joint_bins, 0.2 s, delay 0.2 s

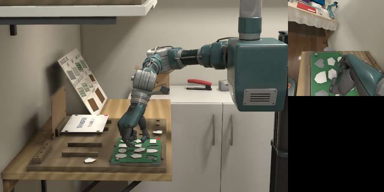R joints 81 35 -94 119 66 -56 40, 418 62 49, -17 1 -98, 62 78 -10, 21, tips 17 22 107, 17 72 108, 7 43 74, -10 40 66, -21 39 60. Torso joints 712. Base. Camera 332 1579 571, 4 -97 -23, -100 -4 -1

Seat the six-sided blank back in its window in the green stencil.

124 128 127 128 120 130 131 65 128 128 128 128 128 128 128 128 128 128 128 128 128 128 128 128 128 128 128
